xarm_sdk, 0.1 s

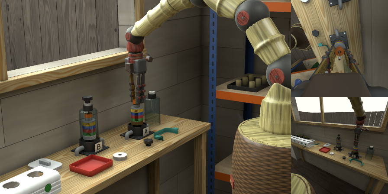R 543 -516 169, 0 0 -100, 69 -72 0, 32. Base. Camera 465 1496 695, 2 -97 -25, -100 -1 -2
arm.set_servo_cartesian([542.8, -516.5, 168.6, -179.9, -0.2, 44.0])
arm.set_gripper_position(204)
base.move(0.0, 0.0, 0.0)

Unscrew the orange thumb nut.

arm.set_servo_cartesian([543.6, -516.4, 169.5, -180.3, 0.3, 76.0])
arm.set_gripper_position(127)
base.move(0.0, 0.1, 0.0)
